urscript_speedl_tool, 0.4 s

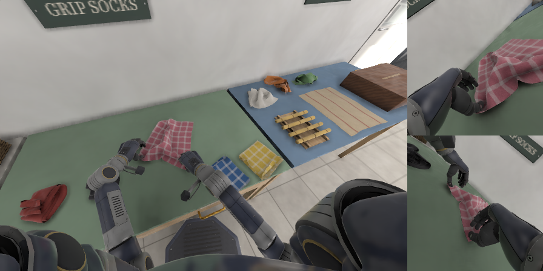R -87 587 285, -26 91 32, -58 -41 70, 11, tips 15 34 124, 21 60 125, 4 60 126, -12 61 122, -27 63 109. L -308 582 355, 1 91 42, -5 42 -91, 39, tips 15 -21 125, 21 -74 126, 4 -74 126, -13 -75 121, -28 -76 109. Base. Camera 1408, 0 79 62, 100 0 0

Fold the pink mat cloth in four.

speedl(in_tool([0.004, -0.014, -0.007, 0.00, 0.00, 0.00]), a=5) # right
rq_move(203) # right
set_thumb([0.000, 0.000, 0.000]) # right
set_index([0.000, 0.000, 0.000]) # right
set_middle([0.000, 0.000, 0.000]) # right
set_ring([0.000, 0.000, 0.000]) # right
set_little([0.000, 0.000, 0.000]) # right
speedl(in_tool([0.003, 0.090, -0.042, -0.02, -0.06, -0.17]), a=5) # left
rq_move(129) # left
set_thumb([0.000, 0.003, 0.000]) # left
set_index([0.000, 0.000, 0.000]) # left
set_middle([0.000, 0.000, 0.000]) # left
set_ring([0.000, 0.000, 0.000]) # left
set_little([0.000, 0.000, 0.000]) # left
set_base([0.000, 0.000, 0.000])
